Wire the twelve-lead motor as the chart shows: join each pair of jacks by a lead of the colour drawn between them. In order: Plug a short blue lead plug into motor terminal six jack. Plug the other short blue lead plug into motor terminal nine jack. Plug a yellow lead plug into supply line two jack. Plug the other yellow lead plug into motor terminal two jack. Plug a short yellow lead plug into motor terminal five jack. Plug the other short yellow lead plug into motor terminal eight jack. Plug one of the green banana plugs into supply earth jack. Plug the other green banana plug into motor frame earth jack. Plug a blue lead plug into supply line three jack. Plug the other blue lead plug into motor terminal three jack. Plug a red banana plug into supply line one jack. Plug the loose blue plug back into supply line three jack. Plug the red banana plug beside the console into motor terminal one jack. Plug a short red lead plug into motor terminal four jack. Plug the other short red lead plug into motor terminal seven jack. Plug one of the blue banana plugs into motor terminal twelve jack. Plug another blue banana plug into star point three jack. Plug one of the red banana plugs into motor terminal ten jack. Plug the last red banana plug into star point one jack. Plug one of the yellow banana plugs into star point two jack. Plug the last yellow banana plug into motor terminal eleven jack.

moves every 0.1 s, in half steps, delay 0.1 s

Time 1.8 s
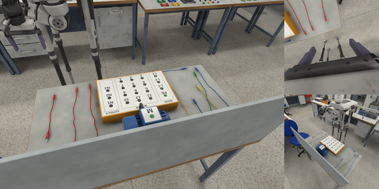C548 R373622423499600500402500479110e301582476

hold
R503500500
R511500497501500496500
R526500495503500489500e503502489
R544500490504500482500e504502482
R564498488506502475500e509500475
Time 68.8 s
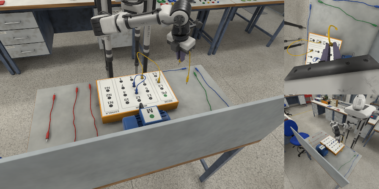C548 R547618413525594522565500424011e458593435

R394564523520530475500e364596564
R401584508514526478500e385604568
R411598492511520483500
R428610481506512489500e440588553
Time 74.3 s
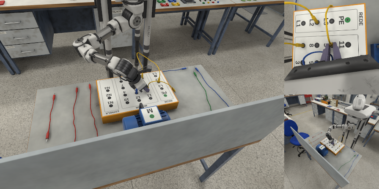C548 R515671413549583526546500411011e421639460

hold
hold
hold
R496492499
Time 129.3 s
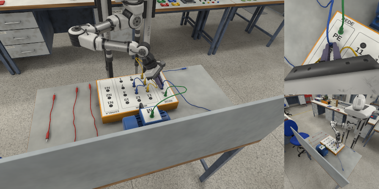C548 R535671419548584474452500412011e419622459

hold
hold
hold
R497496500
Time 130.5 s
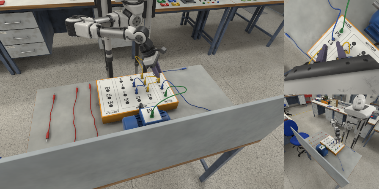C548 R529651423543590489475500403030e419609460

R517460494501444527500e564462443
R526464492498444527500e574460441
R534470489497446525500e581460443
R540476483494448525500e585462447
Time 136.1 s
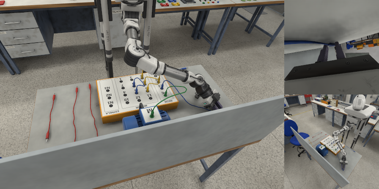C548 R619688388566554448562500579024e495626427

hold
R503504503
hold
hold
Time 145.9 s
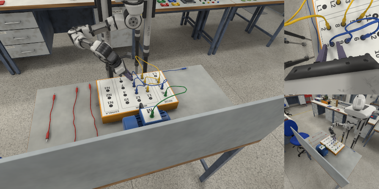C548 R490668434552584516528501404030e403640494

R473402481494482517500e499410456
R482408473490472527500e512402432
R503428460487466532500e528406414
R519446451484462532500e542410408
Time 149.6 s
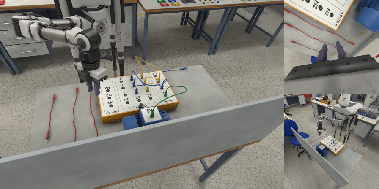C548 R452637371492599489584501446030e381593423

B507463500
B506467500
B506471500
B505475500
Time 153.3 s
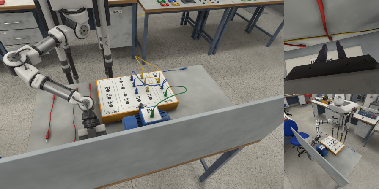C548 R462684320525555420595500530026e367626401

R501518493
R500506497
hold
R500502500501500499476
hold
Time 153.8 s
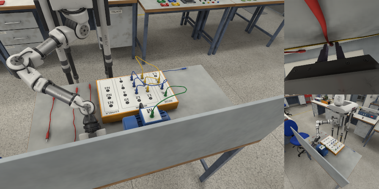C548 R462688318525554420595500530024e368629400

hold
hold
hold
hold
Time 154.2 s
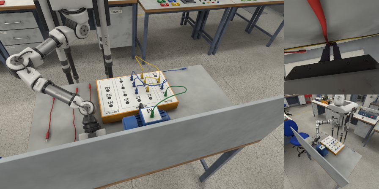C548 R462688318525555420595500530011e368629401

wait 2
R501474499
R500442500
R499404499501500501500
R499384501504500501500
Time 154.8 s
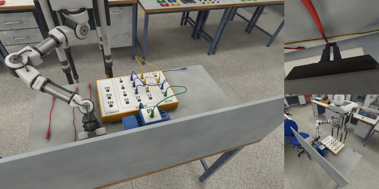C548 R462683318525555420595499530011e367625400

R500370500508500503500
R501366501516500504500
R506364506520498506500
R511370514523498506500
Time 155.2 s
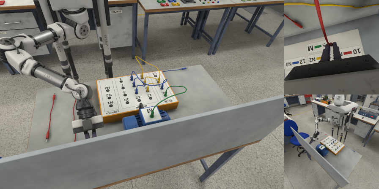C548 R462658318524560423596500529011e367605401

R525394545525500509500e525432506
R540424578528500509500e525466497
R553456602531500509500e530498485
R554476609532500510500e537500481
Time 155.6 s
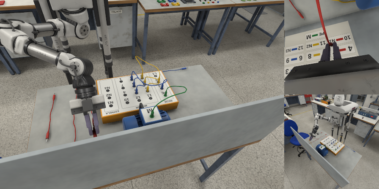C548 R466636326520573435595500530011e372590403

R556490611535500510500e548488481
R557494609537500512500e557480481
R557494609538500510500e562506472
R556494608539500512500e568514470
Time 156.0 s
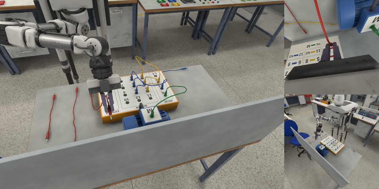C548 R477632347515587453595500530011e380588399

R556496605539500512500e571506475
R556496605538500513500e577494481
R556496605538500513500e578494485
R557496604539500512500e579500487
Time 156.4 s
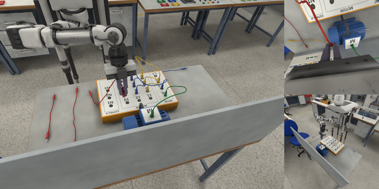C548 R488631369507597477596500530011e394588395

R558496602539500512500e579504489
R557496604538500510500e579502492
R557496604537500512500e578494499
R557496604535500510500e576500501
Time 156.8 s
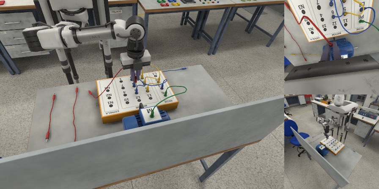C548 R499630390499600503596500530011e410588392

R557498604535500510500e576512501
R556498605534500509500e576520501
R557498607531500509500e576522504
R558500608530500507500e578522508
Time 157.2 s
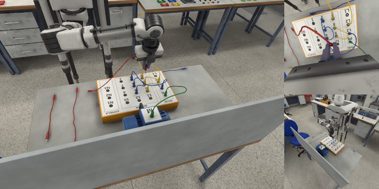C548 R511629411492596526596500529011e426590393

R558504608527500507500e576522512
R557514607524500507500e572528513
R553536599521500507500e565536512
R544562585518500504500e555548508
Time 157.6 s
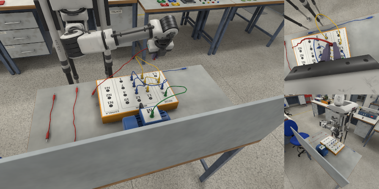C548 R522630433486589543596500529011e441594395

R528594551514500503500e534572497
R513612521e510580490
R503612503e499568490
R500598500e496554493
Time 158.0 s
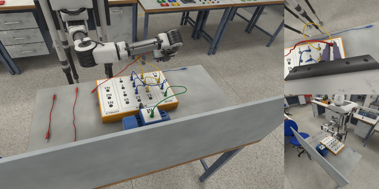C548 R528647445484584552595500530011e449607395

R500576497e496538496
R501556499500500500500e499524499
R501530499e499514496
R500510500
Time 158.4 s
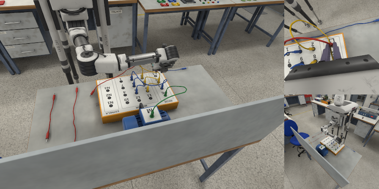C548 R528663444484584552595500530011e449615394

hold
hold
hold
hold
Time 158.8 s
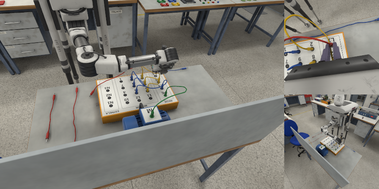C548 R528665444484584552595500530011e449616394

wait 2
R499502501
R499506501500500497500
R497510500
R497512500
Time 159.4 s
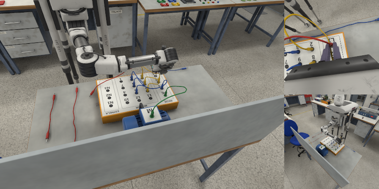C548 R528665445485584552595499530011e448616394

R500512500
R500514500
R500514500
R500516500
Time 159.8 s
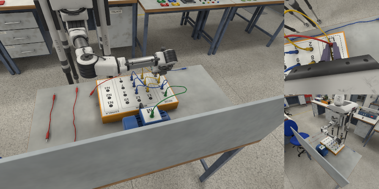C548 R528667445485584552595499530011e448618394

R501516499
R501516499
R501520499
R503518500
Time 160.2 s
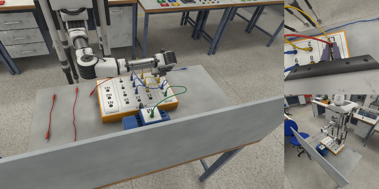C548 R527670445484584552595499530011e448620394

R501518499
R501522499e499500496
R501526499
R501530499497502500500
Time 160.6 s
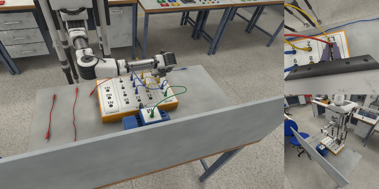C548 R527670445485583553595498530011e448620394

R501534499
R501532499
R501502499500500500500
R501502499497500500500
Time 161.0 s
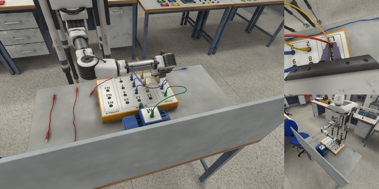C548 R527671445485583553596499530011e448621394

hold
hold
hold
hold
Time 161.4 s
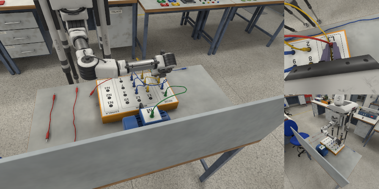C548 R527671445484584553595499530011e448621394

hold
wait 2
R501502499499500499519
hold
hold
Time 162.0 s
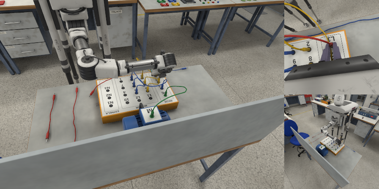C548 R527671445484584553595499530011e448621394

hold
hold
hold
R500486497
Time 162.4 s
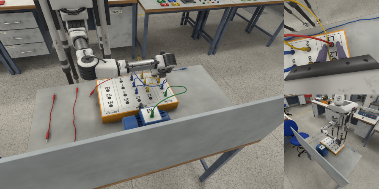C548 R528672445485584552595499530030e448620394

R501460493e501476499
R504426484e497458500
R506396477e503442503
R496382473497502500500e493438501
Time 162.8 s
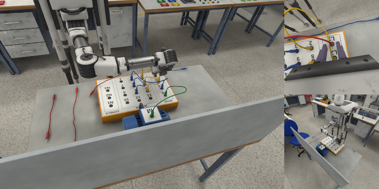C548 R528664443485584552595499530030e448616394

R482376470493508501500e479432498
R452398466489514503500e445436490
R421416457483522503500e407434482
R390452459477526505500e379440482
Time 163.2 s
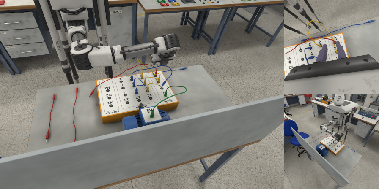C548 R525642438487585551597500524030e443605393

R380484466479530507500e367454487
R380500469479534510500e366458497
R383510472479536513500e373462507
R386518472479538515500e381466516
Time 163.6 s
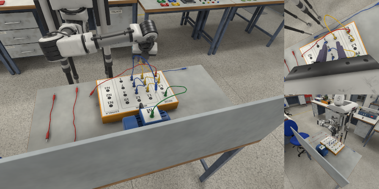C548 R502636430493591540600506504030e417594390

R390526471480538517500e389466524
R393532468480540520500e398474527
R396540468481540521500e408506520
R400548467484542521500
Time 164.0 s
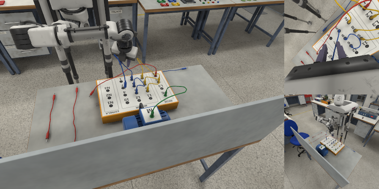C548 R480640424492596528596515475030e394588395

R403554467486542522500
R403560467487540524500
R403564467490538524500e435492533
R403570464493536521500e436498535
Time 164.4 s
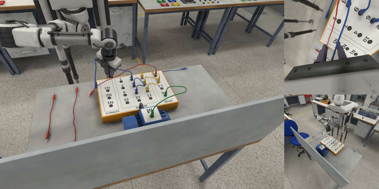C548 R460651417485597521582524447030e378590399

R404574465494534520500e440504533
R413578471494528517500
R428578478496522513500
R451570490497514508500
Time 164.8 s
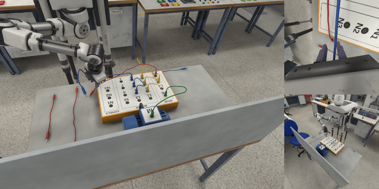C548 R441665411477595521563531429030e366591406

R475558497e489522500
R491540503499502501500e499514496
R499520501e500506497
hold
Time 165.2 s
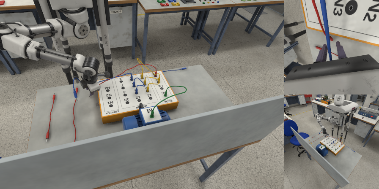C548 R434678410474594522557533425030e363596406

hold
hold
hold
hold
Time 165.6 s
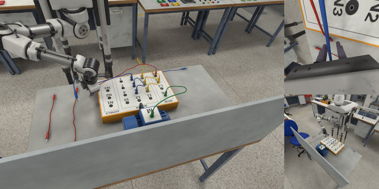C548 R434678410474594522557533425030e363596406

hold
hold
hold
hold
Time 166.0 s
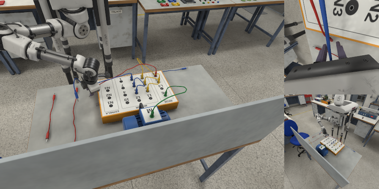C548 R434678410475594522557533425030e363596406

hold
hold
hold
hold
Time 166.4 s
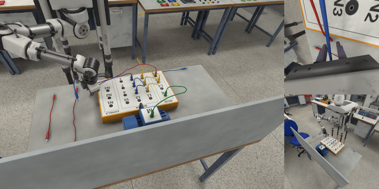C548 R434678410475594522557533425030e363596406

hold
hold
hold
hold
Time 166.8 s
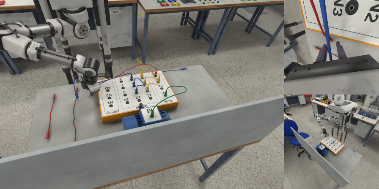C548 R434678410475594522557533425030e363596406

hold
R499500499
R496500496497500500500
R493500493496500499500
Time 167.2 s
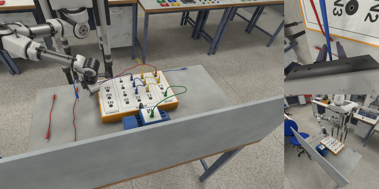C548 R434678410475594522557533425030e363596406

R492500491494500497500
R490500490494500497500
R492500489493500499500
R492500489493500499500
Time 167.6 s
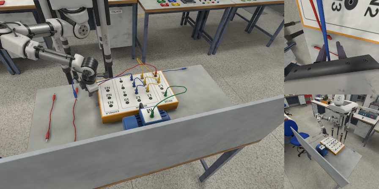C548 R433678408476595518558529424030e361596408

R490500490493498499500
R489500489492498497500
R490500490489498497500
R490500490489500497500
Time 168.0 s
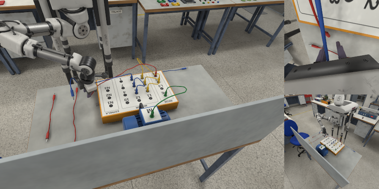C548 R431678406476596513559525423030e359595410

R490500490490500496500
R492500489490500496500
R492500489490498496500
R492500489489498497500e489488514
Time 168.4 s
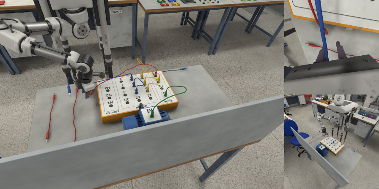C548 R429678404479598506559518421030e356594413

R490500490490498498500
R489500489490498498500
R489500489490498496500
R490500490490498496500
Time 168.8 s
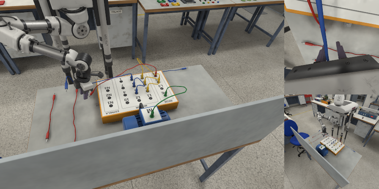C548 R427678402480598498561511421030e354592415

R490500490492500497500
R492500489493500499500
R492500489493500499500
R492500491494498497500
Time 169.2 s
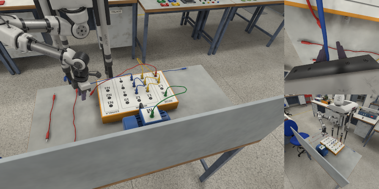C548 R425678400482598492561505421030e351591418

R490500490494498497500
R492500491496498499500
R496500493497500500500
hold
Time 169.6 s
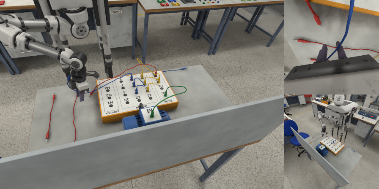C548 R424678398483598488562501422030e349592420

R500500500
hold
hold
hold
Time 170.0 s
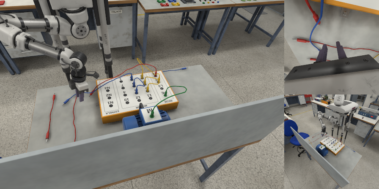C548 R424678397483598488562501422030e349591421

hold
B495500500
B483501500
B467501500
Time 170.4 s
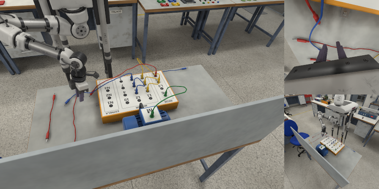C548 R423678398483598488562501422030e349591421

B452501500
B443501500
B440502501
B443502501
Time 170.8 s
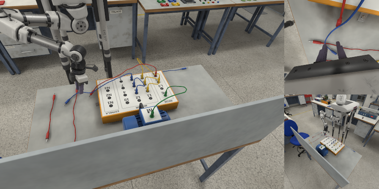C548 R419678414483598488562501422030e344591437

B452502500
B466501500
B483501500
R501502496500500500500
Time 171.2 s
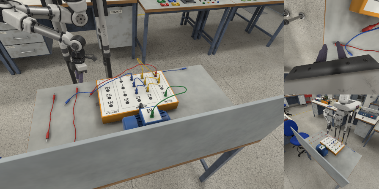C548 R414678434483598488562501422030e339591456

hold
hold
hold
hold
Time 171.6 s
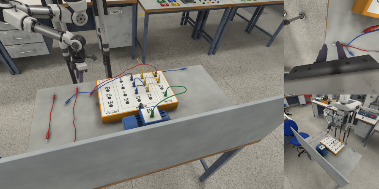C548 R414678434483598488562501422030e339591457

hold
R493494476493492507500
R486488452486484517500e514502483
R484486432476476527500e523506472
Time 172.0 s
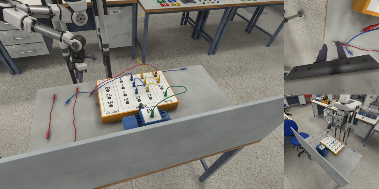C548 R413677431481597484565500424030e339591457

R487488426469470531500e533500468
R487486421462466532500e530510471
R489486421459466532500e527506473
R488490431457466531500
